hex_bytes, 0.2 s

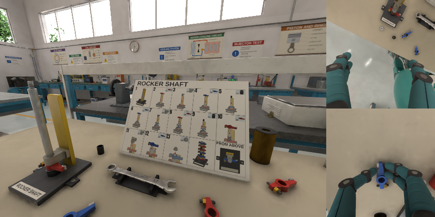R 706 263 150, -8 100 -1, -10 -2 -100, 16, tips 0 -17 143, 12 17 145, -12 16 145. L -365 -61 102, -1 100 0, 100 1 7, 126, tips 0 75 145, 12 -74 147, -12 -74 147. Base. Head 5 15. Camera 283, 0 26 97, 100 0 0

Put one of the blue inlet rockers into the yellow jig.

80080080E800800800E608007FA80F800800800800817806800800800800800800000800800800800800800800800800800800800800800
